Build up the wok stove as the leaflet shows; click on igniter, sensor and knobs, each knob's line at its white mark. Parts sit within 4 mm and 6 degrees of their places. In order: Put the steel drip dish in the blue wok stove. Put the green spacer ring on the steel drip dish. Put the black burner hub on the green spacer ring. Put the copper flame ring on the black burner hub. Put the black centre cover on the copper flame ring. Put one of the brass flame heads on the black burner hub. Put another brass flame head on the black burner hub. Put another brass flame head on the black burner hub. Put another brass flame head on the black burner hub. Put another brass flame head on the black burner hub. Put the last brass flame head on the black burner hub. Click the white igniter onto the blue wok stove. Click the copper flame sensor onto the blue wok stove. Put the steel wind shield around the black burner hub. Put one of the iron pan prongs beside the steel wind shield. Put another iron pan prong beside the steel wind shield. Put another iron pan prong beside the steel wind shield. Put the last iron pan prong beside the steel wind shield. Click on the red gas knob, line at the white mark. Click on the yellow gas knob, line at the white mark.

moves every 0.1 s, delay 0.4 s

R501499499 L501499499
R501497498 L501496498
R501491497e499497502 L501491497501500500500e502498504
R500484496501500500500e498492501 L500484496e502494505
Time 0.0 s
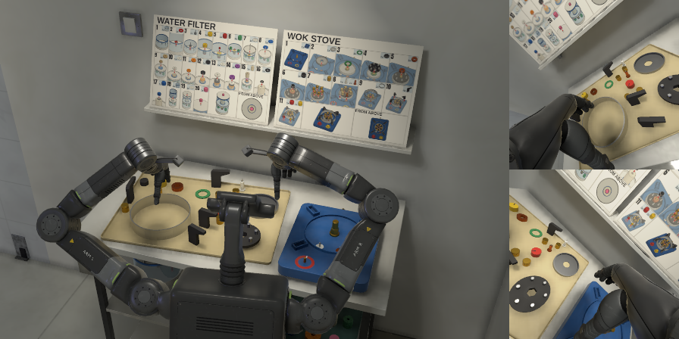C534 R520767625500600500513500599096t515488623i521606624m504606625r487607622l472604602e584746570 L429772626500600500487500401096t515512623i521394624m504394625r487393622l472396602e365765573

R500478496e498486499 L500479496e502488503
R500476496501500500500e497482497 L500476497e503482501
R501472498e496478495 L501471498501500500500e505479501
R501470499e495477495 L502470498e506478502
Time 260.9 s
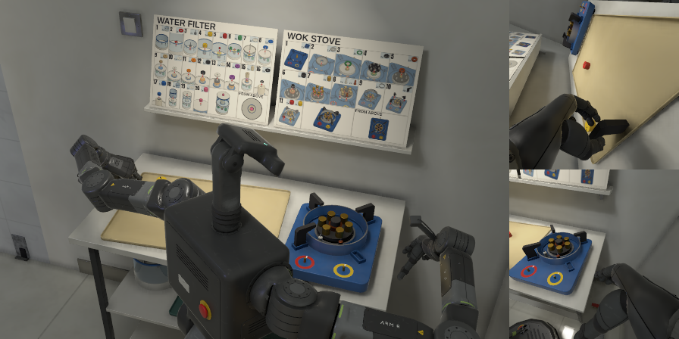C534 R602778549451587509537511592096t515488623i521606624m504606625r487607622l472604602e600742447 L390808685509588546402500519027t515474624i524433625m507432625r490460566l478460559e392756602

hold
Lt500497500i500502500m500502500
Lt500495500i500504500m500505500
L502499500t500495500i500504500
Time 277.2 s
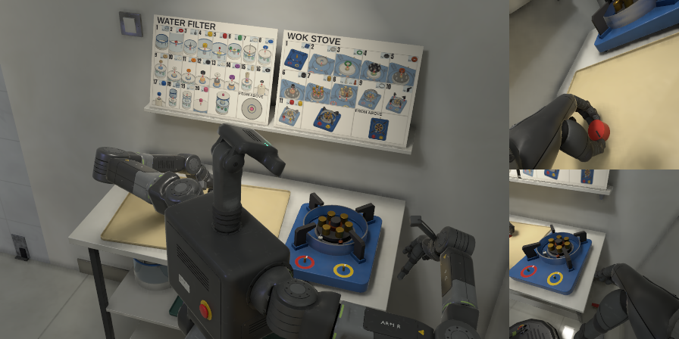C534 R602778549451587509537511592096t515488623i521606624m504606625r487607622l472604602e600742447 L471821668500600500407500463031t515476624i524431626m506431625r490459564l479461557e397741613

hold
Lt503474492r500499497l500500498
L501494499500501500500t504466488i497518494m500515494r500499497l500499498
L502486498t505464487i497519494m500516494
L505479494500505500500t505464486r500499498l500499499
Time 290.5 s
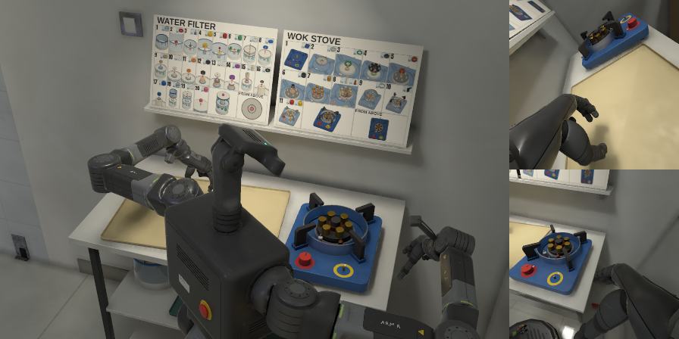C534 R602778549451587509537511592096t515488623i521606624m504606625r487607622l472604602e600742447 L454802672500600499400500497048t514485624i524422625m506422625r490460566l479461559e394745609

L472507527500479500500e502503502
L473506527500479500500
L473506526501479500500
L472506526501479501500
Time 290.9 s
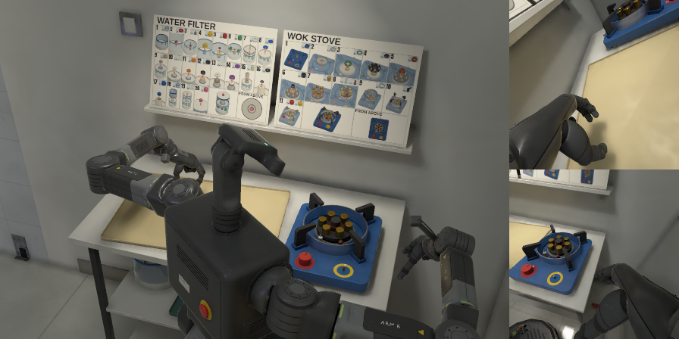C534 R602778549451587509537511592096t515488623i521606624m504606625r487607622l472604602e600742447 L442805683500600499405500469048t514485624i524422625m506422625r490460566l479461559e393745608

L472507526501479501500
L472507527501480501500
L472507526501480500500
L475506524501481500500
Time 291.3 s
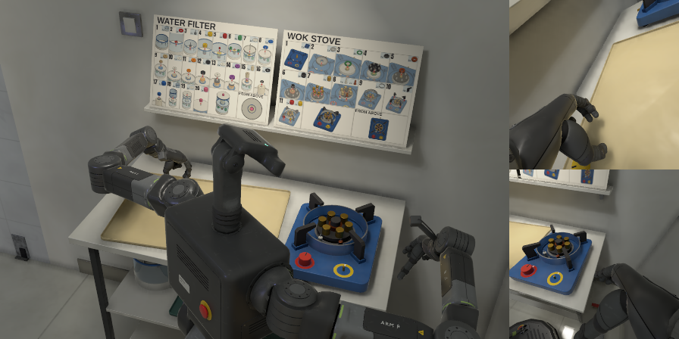C534 R602778549451587509537511592096t515488623i521606624m504606625r487607622l472604602e600742447 L431808694501600499418500443048t514485624i524422625m506422625r490460566l479461559e394746609

L479509519500484500500
L485509515501488501500
L491506509501493501500
hold
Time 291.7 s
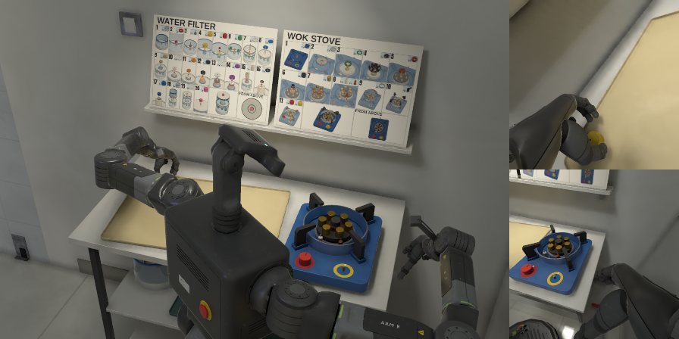C534 R602778549451587509537511592096t515488623i521606624m504606625r487607622l472604602e600742446 L419812705501600500437500422048t514485624i524422625m506422625r490460566l479461559e397745613

hold
hold
hold
hold
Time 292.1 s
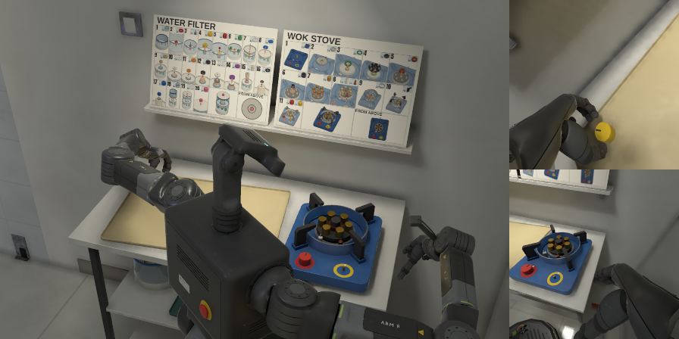C534 R602778549451587509537511592096t515488623i521606624m504606625r487607622l472604602e600742446 L414815710500600500449500414048t514485624i524422625m506422625r490460566l479461559e401744617

L503498498
hold
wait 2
L501502499
L501505499
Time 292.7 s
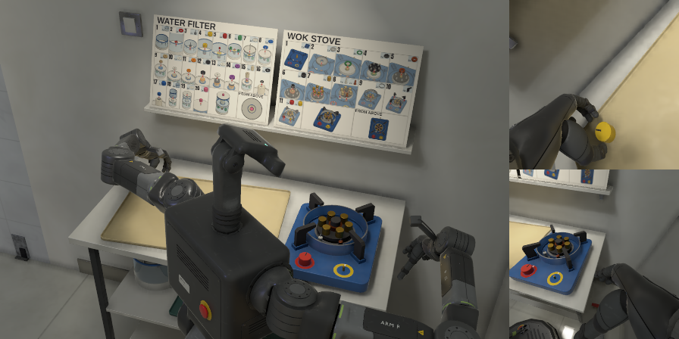C534 R602778549451587509537511592096t515488623i521606624m504606625r487607622l472604602e600742446 L414815710500600500449500414048t514485624i524422625m506422625r490460566l479461559e401744617

L501509499
L501510499
L501509499
L501507499
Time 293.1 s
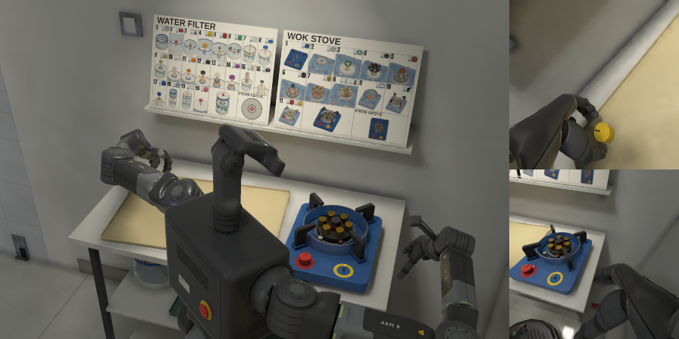C534 R602778549451587509537511592096t515488623i521606624m504606625r487607622l472604602e600742446 L414816710500600500449500414048t514485624i524422625m506422625r490460566l479461559e400744616

hold
hold
hold
hold
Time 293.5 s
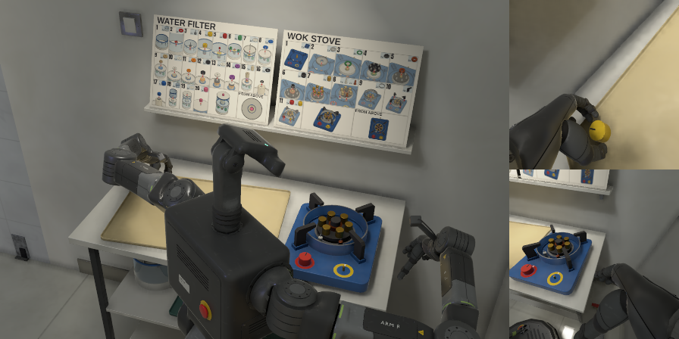C534 R602778549451587509537511592096t515488623i521606624m504606625r487607622l472604602e600742446 L414820710500600500449500414048t514485624i524422625m506422625r490460566l479461559e402746617

L500499499t501494500i500505500m500506500
Lt501489500i500511500m500511500
Lt500489500i500511500m500512500
Lt500490500i500511500m500511500
Lt500497499i500501499m500502498
Lt501486496i499504498m500505496r500499498l500500498
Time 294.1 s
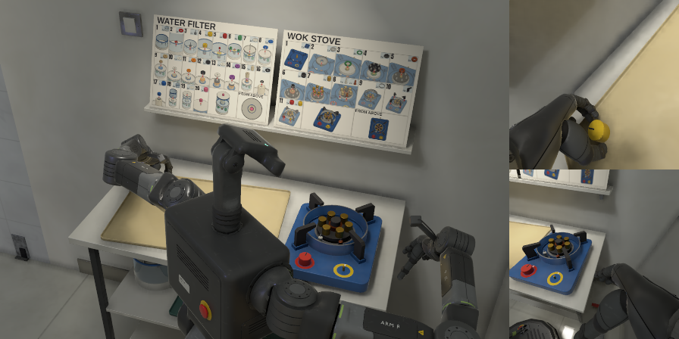C534 R602778549451587509537511592096t515488623i521606624m504606625r487607622l472604602e600742446 L414821710500600500449500414046t515484624i524423625m506423625r490460566l479461559e402746618

Lt502475492i498507497m500509495r500500497
L501499499t502475492i498510497m500510496l500500497
Lt502476493i498512497m500512496r500500497
Lm499513496r500500497l501499498
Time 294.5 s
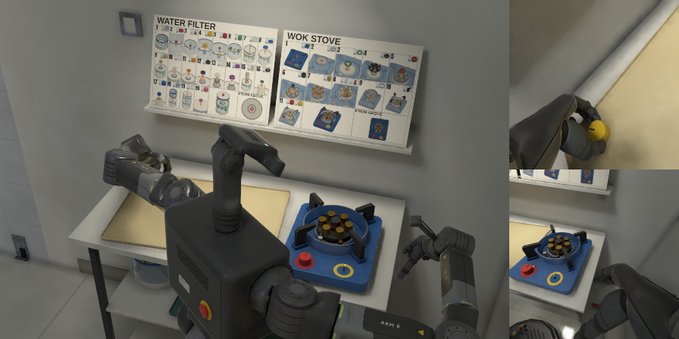C534 R602778549451587509537511592096t515488623i521606624m504606625r487607622l472604602e600742446 L414821710500600500449500414032t515479625i524432626m506432626r490460566l479461559e402746618

Lr500500497l501499498
Lr500500497l500499498
hold
L501497499t502472490i499514496m500514495r500499497l500500498
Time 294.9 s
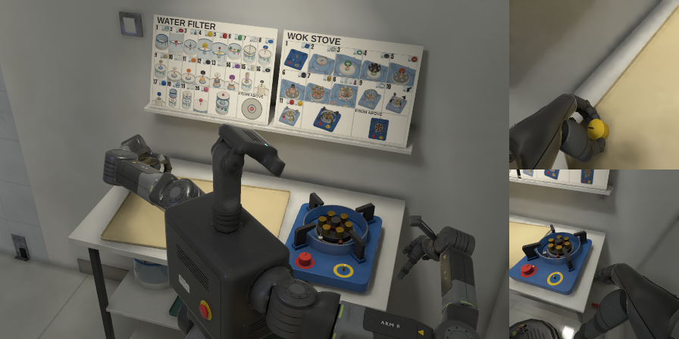C534 R602778549451587509537511592096t515488623i521606624m504606625r487607622l472604602e600742446 L414821710500600500449500414030t515475624i524431625m506431625r490460563l479461556e402746618

L502490498t503467488i498517496m500516494l500499498
L505482496499501500500t503466487i498517495
L513478489499502500500m500517494r499499499l500499499
L523479481500503500500t503466487l500499499
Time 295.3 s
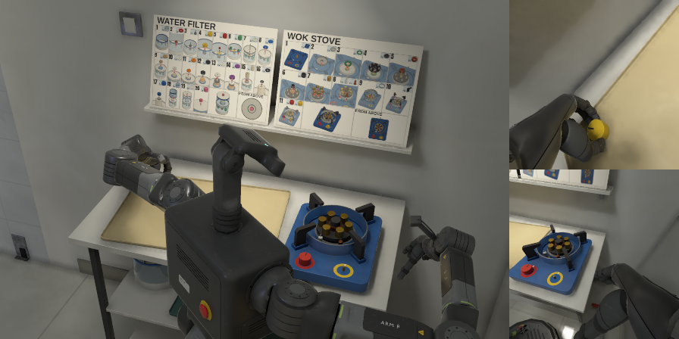C534 R602778549451587509537511592096t515488623i521606624m504606625r487607622l472604602e600742446 L414821710500600500449500414030t516476624i523431625m505432625r491460559l479459554e402746618

L532481472500504500500
L539483467500506500500r500499499
L543485464500506500500e484492481
L545486464500506500500e487493484
